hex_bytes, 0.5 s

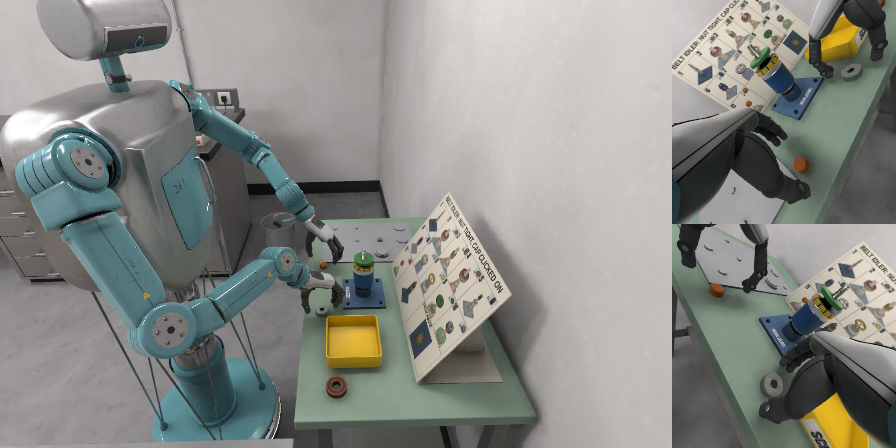R -58 701 708, 0 100 0, 92 0 39, 61, tips 16 8 125, 21 84 125, 4 84 126. L -60 687 905, 0 100 0, -92 0 39, 71, tips 15 -3 124, 21 -90 125, 4 -89 126. Base. Camera 1552, -1 53 85, 100 3 0

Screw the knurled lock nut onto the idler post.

8008098A480080080073A7FC8008007FF7EA8008017ED80180080080080080080041A800800800800800800800800800800800800
